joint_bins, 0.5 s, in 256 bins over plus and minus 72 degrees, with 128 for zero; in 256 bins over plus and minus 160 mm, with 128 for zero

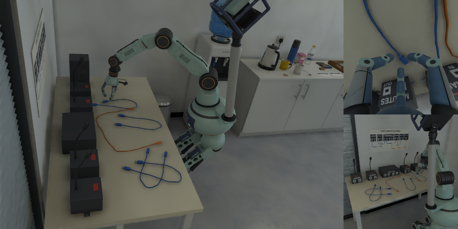R joints 24 40 81 14 44 -73, 541 -227 799, 13 5 -99, 77 63 13, 36, tips 0 -26 146, 23 13 147, -22 13 147. Torso joints 190. Base. Camera 824 1492 1821, -34 -77 -54, -94 31 14

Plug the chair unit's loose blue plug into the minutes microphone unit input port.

128 130 126 128 129 127 62 128 129 128 127 128 128 129 127 128 128 128 128 128
